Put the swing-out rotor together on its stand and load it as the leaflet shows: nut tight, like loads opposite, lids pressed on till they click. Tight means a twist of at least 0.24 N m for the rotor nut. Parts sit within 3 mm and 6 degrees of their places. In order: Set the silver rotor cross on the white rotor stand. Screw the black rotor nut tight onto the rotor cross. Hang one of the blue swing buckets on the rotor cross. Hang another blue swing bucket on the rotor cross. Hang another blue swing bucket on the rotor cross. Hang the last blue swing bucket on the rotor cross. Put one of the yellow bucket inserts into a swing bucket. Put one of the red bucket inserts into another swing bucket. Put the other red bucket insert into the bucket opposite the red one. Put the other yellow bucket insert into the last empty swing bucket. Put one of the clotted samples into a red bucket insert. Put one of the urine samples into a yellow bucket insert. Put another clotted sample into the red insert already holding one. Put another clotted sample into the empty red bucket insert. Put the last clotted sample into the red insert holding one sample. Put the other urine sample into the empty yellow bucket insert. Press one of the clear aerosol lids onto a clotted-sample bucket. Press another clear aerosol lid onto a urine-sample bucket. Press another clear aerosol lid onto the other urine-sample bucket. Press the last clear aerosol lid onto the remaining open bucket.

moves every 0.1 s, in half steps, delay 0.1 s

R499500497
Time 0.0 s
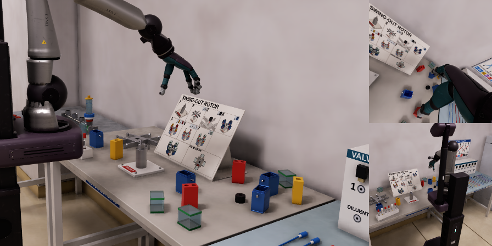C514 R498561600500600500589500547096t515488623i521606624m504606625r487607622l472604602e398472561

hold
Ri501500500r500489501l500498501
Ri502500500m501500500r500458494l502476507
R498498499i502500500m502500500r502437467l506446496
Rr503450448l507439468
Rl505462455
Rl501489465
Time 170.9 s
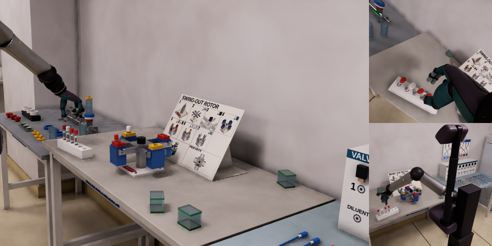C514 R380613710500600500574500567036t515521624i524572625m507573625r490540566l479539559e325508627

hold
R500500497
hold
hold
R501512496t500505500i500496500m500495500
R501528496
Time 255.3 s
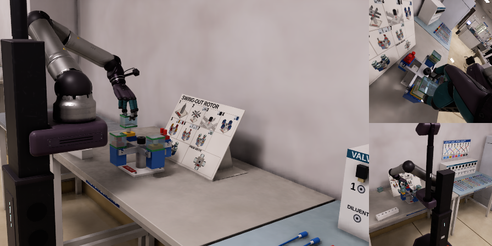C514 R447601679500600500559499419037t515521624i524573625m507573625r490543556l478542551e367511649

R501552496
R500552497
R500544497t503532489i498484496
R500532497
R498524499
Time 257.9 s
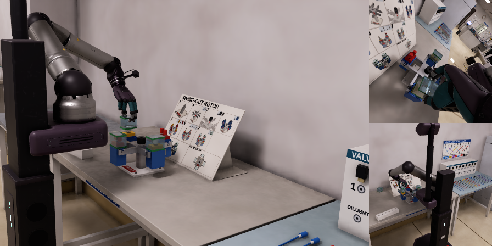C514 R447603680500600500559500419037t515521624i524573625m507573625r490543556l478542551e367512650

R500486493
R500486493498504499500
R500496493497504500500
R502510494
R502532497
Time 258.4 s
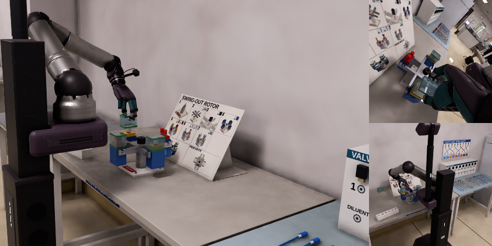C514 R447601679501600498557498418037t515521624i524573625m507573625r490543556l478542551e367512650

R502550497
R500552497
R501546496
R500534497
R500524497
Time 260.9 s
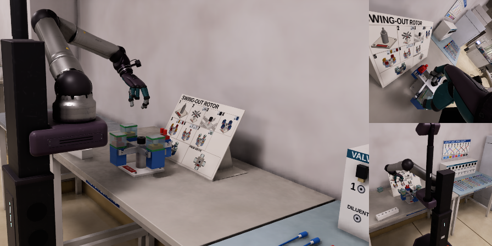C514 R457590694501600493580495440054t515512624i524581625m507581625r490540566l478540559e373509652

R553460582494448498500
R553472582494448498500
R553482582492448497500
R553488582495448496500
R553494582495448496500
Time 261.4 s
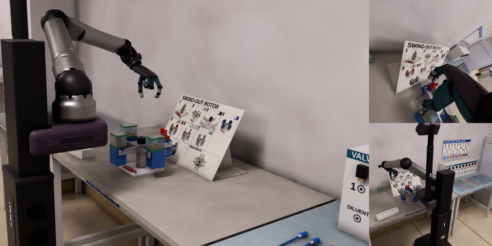C514 R469583712505599489597492475054t515512624i524581625m507581625r490540566l479539560e382509658

R554496581495448496500
R554498581495446496500
R554502581495446494500
R553504582496448495500
R552506581496448495500
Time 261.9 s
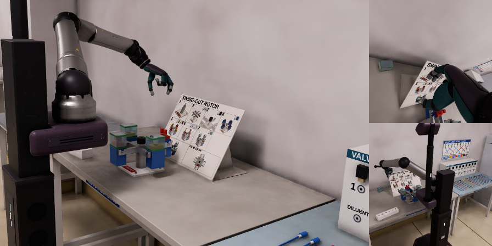C514 R479583727511599487599489508054t515512624i524581625m507581625r490540566l479539560e390510662

R552510581498448493500
R551522578498448493500
R551538578498448493500
R549564574499450494500
R549590572499452494500
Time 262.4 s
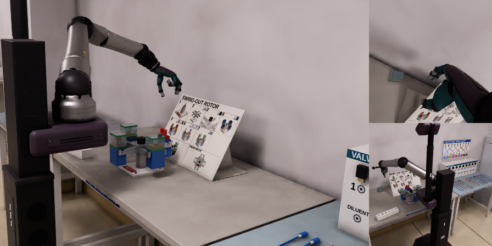C514 R489587744519598490590487542054t515512624i524581625m507581625r490540566l479539560e402514667

R547608570499454494500
R547620570500454493500
R546626569502454494500
R545626564502456494500
R538620553502464497500
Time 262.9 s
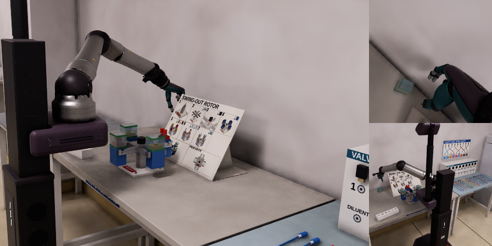C514 R499609759526596495571484568054t515512624i524581625m507581625r490540566l479539560e417527674

R528608539502472497500
R516584525
R507558510503490500500
R503532502
hold
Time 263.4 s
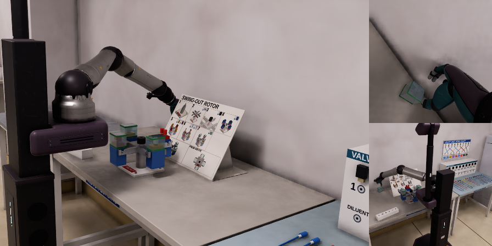C514 R504626766528596500560483578054t515512624i524581625m507581625r490540566l479539560e429542677

R500506497
hold
hold
R500498497
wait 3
R498514496
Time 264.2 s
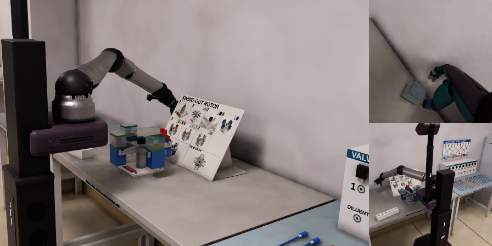C514 R504628766528596501559482579054t515512624i524581625m507581625r490540566l479539560e429544677

R497530498
R497554498
R498564499
R500556497
R500538497
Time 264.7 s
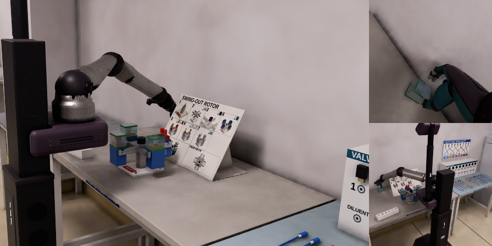C514 R503635766528596500559483579054t515512624i524581625m507581625r490540566l479539560e430549677

R500520497501498498500
hold
hold
hold
hold
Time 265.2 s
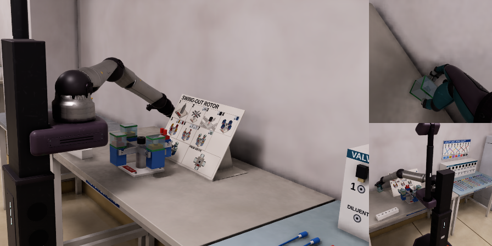C514 R504640766528596501559482579054t515512624i524581625m507581625r490540566l479539560e430553678

hold
hold
R498496496
hold
hold
R500496497
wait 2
R500498497t500512500i500488500m500488500
hold
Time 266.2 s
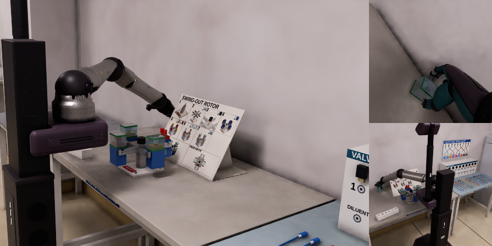C514 R504640766528596501559482579054t515512624i524581625m507581625r490540566l479539560e430553678

R498500496t501503500i500499500m499499500
R498502496t501514497i499496499m499496498r500500498l500501498
Rt503528493i499489497m499489496r500500497l500500497
Rt503535488i498482495m500483494
R500490497t503533489r500500497l501500497
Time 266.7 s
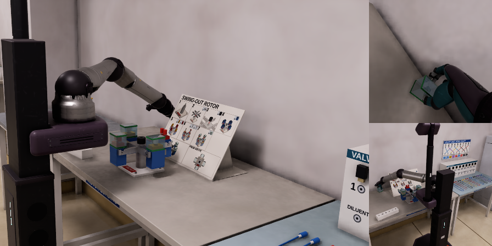C514 R503640766528596501559482579039t515521624i523574625m506575625r490540564l479539558e430553678

R500476497t504534488i498481495m499481494r500500497
R500446497r500500497l501501498
R500416497500500500500t504535488r500500497l500500498
R498384499l500500498
R500366497r500501497l500500498
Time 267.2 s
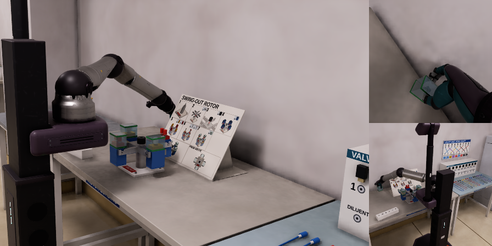C514 R503634766528596501559482579037t515521624i523573625m506573625r490540560l479540554e429548677

R500352497
R498348496
R498350489r499501499l500501499
R496352479500502500500
R492358461500504500500
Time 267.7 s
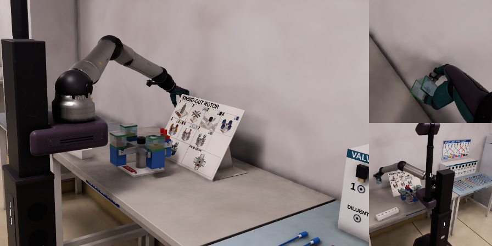C514 R503607766528596501559482579037t515521624i523573625m506573625r490541557l479540552e429529673

R488364443500506500500t503535488m500483495r500501499l500501499
R484368428500506500500
R481374418499508502500e456402439
R480378410499508502500
R478386406497508500500
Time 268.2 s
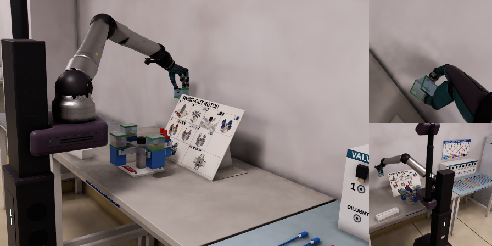C514 R501580756529596500561482577037t515521624i523573625m506573625r490542556l478542551e423509663

R477402395498510499500
R475424384500510500500t502534488i499483496r500501500
R472450371500512500500
R470470360499512502500
R469484354499514502500
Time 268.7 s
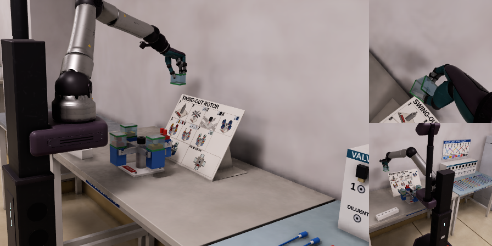C514 R497562736529596498566481573037t514521624i524573625m507573625r490543556l478542551e413492647

R469494352499514502500
R467502350500514500500
R467510350497514500500
R468524356497514500500t503533489m499484494
R470538360499512502500
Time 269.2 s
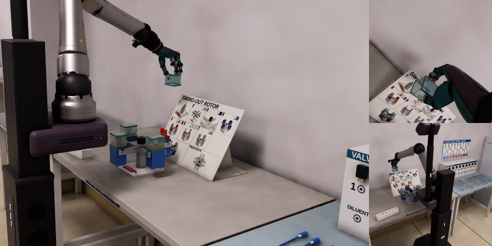C514 R491561707528596496572482567037t514521624i524573625m507574625r490543556l478542551e402481629

R471556366500512500500
R472568371500512500500
R474580385500510500500
R478588403499508502500
R486598432499506502500
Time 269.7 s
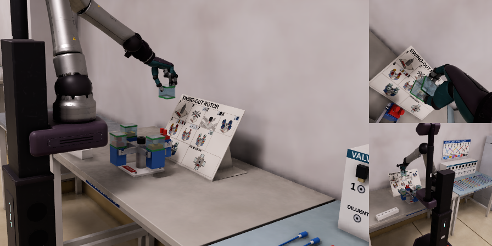C514 R485571681528596494577482561037t514521624i524573625m506573625r490543556l478542551e393479619

R492606457t504534488m499483494
R497608478
R498600489500502500500
R500578493
R499552494
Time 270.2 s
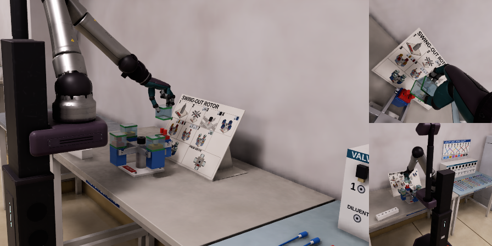C514 R483592673527596492579482559037t514521624i524573625m506573625r490543556l478542551e388487635

R501528496500500500500
hold
R500504497
hold
hold
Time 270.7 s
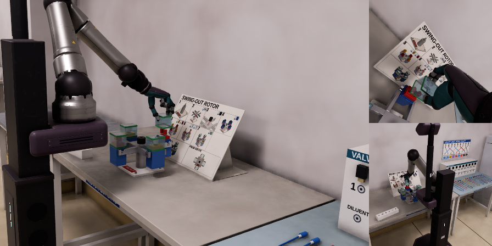C514 R483599672527596492579482558037t514521624i524573625m506573625r490543556l478542551e388492642

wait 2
R501502498499502502500
R504510501498504503500
R504526501496504505500
R504544501
R503556500
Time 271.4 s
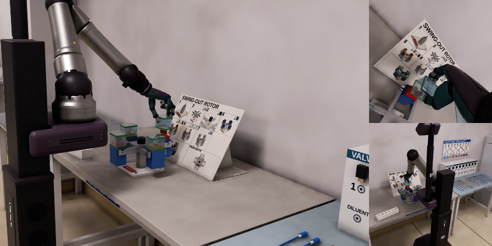C514 R484601673525596490581485557037t514521624i524573625m506573625r490543556l478542551e389492643

R501558498
R500550497
R501538496
R500528497
R500520497
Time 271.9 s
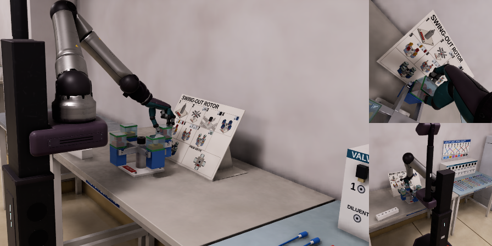C514 R484611673525596489581485557037t514521624i524573625m506573625r490543556l478542551e390500653

R500514497
Rt505535488i497483496
hold
hold
Rt506536487i499482496
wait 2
Rt503519496i499491499m500491498
R501504496t499500500i499500500m500499500
R501502496t500498500i499502500m500502500
